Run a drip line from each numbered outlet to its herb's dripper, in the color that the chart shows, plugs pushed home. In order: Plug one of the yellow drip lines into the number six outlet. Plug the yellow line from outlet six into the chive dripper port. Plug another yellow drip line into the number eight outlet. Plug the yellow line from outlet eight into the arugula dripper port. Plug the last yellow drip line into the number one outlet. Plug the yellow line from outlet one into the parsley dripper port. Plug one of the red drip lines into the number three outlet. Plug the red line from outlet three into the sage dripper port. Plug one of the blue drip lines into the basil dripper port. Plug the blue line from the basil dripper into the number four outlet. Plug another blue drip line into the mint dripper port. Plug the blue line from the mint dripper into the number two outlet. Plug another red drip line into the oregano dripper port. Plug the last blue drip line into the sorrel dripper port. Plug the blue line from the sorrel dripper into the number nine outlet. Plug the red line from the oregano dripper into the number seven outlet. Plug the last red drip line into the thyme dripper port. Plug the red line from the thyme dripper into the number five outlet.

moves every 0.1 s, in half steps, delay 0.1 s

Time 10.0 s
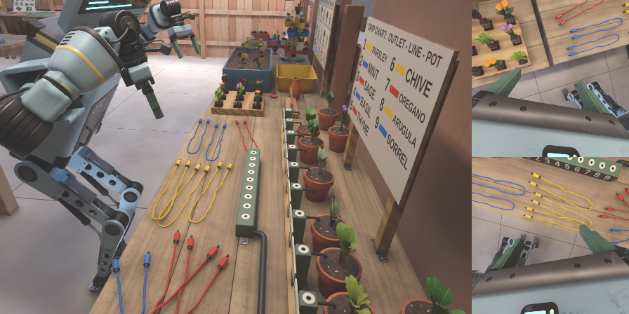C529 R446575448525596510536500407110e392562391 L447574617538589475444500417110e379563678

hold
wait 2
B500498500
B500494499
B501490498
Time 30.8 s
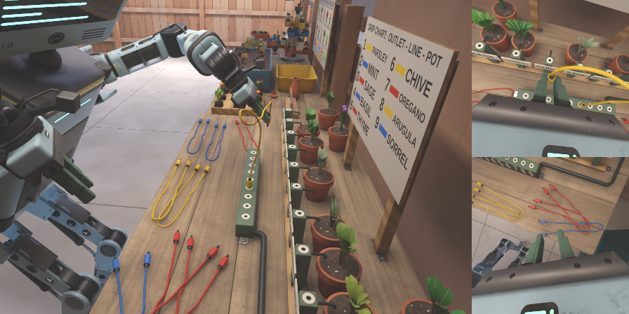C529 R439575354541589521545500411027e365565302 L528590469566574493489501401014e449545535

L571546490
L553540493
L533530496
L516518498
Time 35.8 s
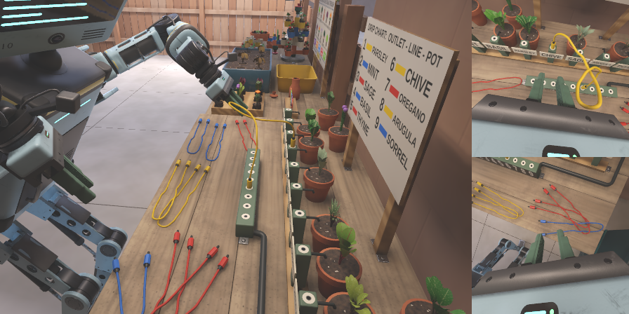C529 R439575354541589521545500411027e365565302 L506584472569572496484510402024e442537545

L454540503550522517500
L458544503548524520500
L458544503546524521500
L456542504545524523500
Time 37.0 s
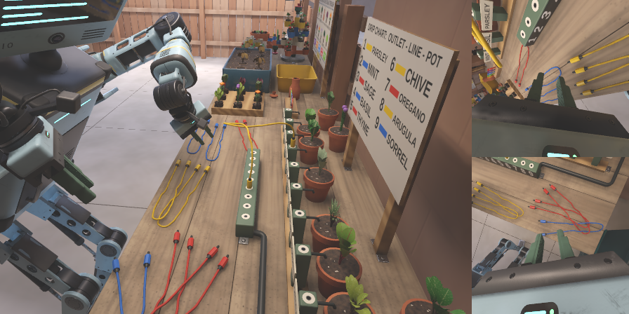C529 R439575354541589521545500411027e365565302 L478609474537582544422553466027e449535518

L456542504530524540500
L456542504529524542500e512530459
L458540503529522542500e511532455
L464536501525518538500e509532462
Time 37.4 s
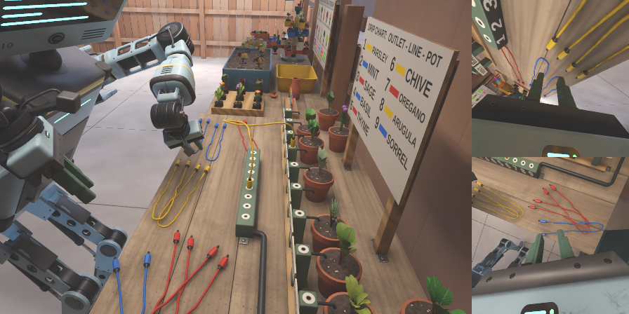C529 R439575354541589521545500411027e365565302 L467620474521577560404528497027e452542509

L470530501518516531500
L479522502513512523500
L485514501508506514500
L494506500503502507500
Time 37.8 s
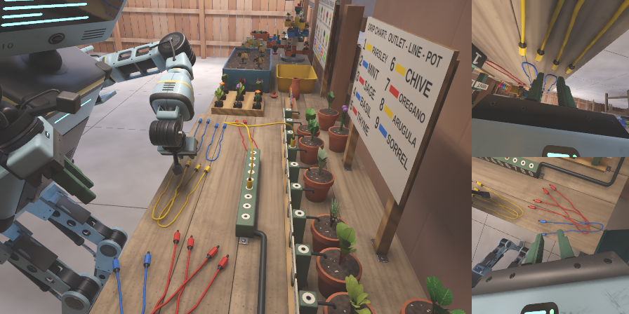C529 R439575354541589521545500411027e365565302 L461626475511571569401504512027e454548503

L498502501
hold
hold
L502514510
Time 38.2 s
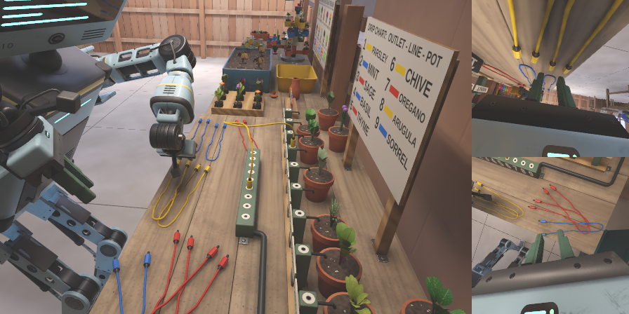C529 R439575354541589521545500411027e365565302 L460627475509571570401500513027e454549502

L504528522
L503538525500498500500
L501538519
L502532510
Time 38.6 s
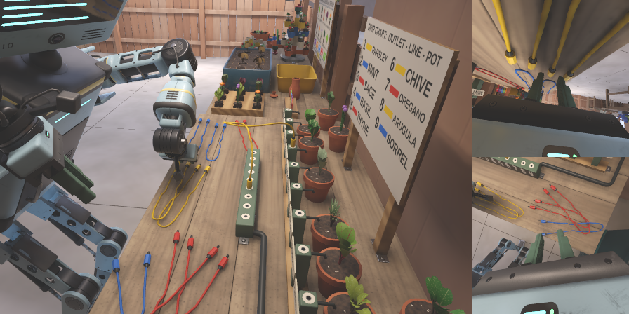C529 R439575354541589521545500411027e365565302 L460634479508571570401500512027e455552504

L501520502
L500510500
hold
L500508500498500501473
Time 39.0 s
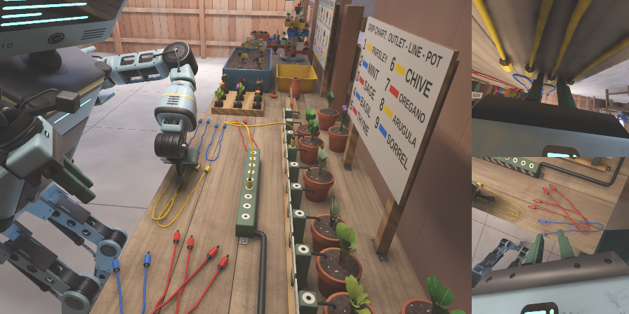C529 R439575354541589521545500411027e365565302 L460637480508570571401500512027e456555505

hold
hold
hold
hold
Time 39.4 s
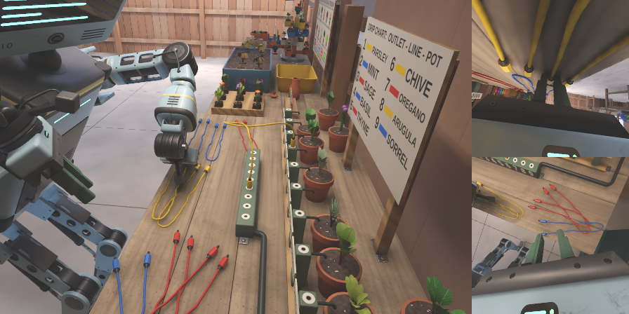C529 R439575354541589521545500411027e365565302 L460637480508570571401499512014e456555504

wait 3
L503498501
L504486499499500496500
L506466493495496491500e493468505
L509450484489492483500
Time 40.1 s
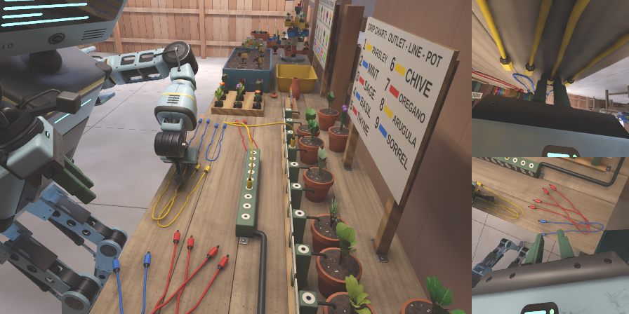C529 R439575354541589521545500411027e365565302 L460635480509571570401501512014e455554505

L514444469485486472500
L519448461479480463500
L525456452473478457500
L529464446470476456500
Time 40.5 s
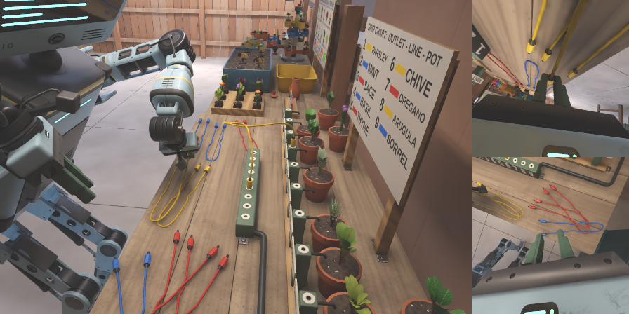C529 R439575354541589521545500411027e365566302 L463624474517576563402522500014e453545506

L530474439469476458500e491478482
L533480434465476460500e491482478
L534484433463474460500e493486481
L534484433462474463500
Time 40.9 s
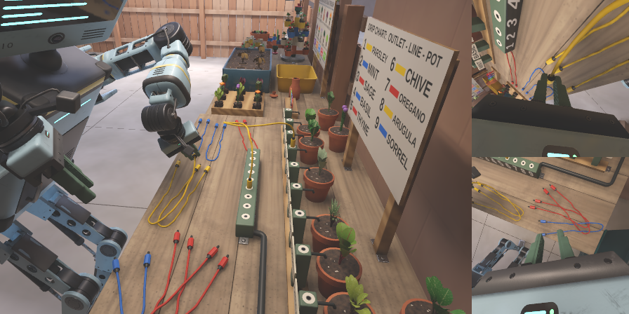C529 R439575354541589521545500411027e365565302 L470618461532581549417549474014e451540503

L534484433461474466500
L533484434457476467500
L533484434456476470500
L533484436455474472500
